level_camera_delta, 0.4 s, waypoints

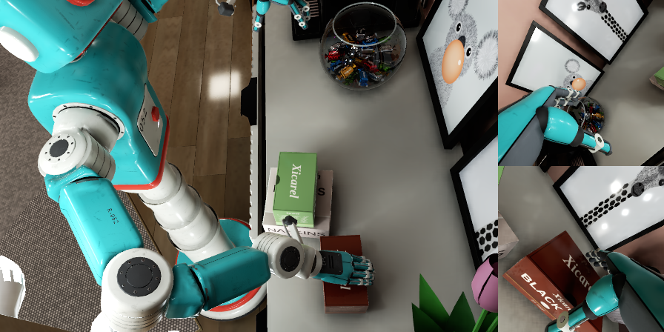R 39 712 187, 10 99 0, 99 -10 -1, 63, tips 10 -19 75, 14 81 75, 3 81 76, -8 82 73, -19 79 59. L -25 463 519, 0 100 0, -100 0 4, 63, tips 10 8 81, 14 -69 82, 3 -70 83, -8 -70 80, -19 -69 68. Camera 775, -14 86 49, 99 16 0

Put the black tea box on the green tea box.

R500504500500500500500t500504503i500494504m500495504r500495503l501496504 L500500500500500500500
